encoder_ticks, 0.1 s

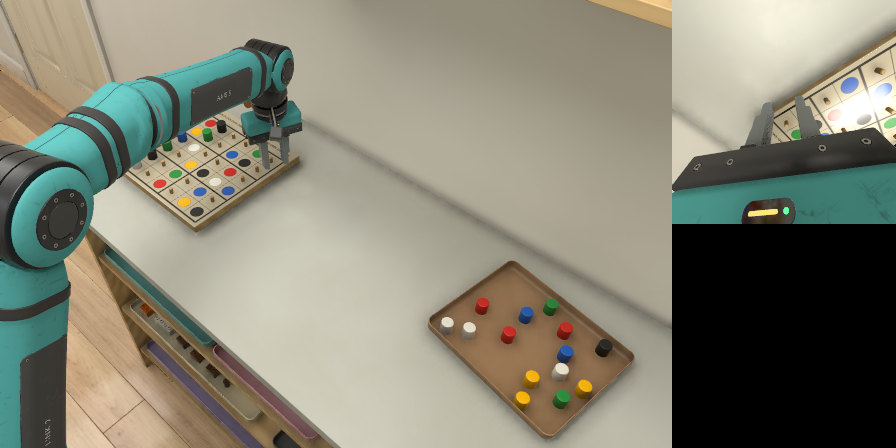R joints -39 21 87 0 71 -49, 675 505 80, 0 1 -100, -100 3 0, 30. Camera 364 -394 886, 31 61 -73, 89 -45 0
1600,2288,3042,2051,2857,1490,30

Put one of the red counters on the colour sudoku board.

1659,2271,3066,2049,2853,1443,30
